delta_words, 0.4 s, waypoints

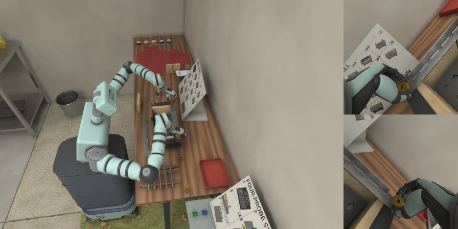R 41 1031 805, -1 100 0, 100 1 6, 22, tips 11 22 105, 20 57 105, 5 56 105. L -5 1030 1141, -1 100 1, -100 -1 -7, 22, tips 14 -22 105, 21 -56 105, 5 -57 106. Base. Camera 2026, 0 72 70, 100 0 0

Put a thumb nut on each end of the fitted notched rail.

R away 2 cw 48 tipright 1 close 15t503503499i500502500m500502500 L right 1 away 1 tipnear 1 cw 49 close 2t498500499i499498499m500499499 B500500500
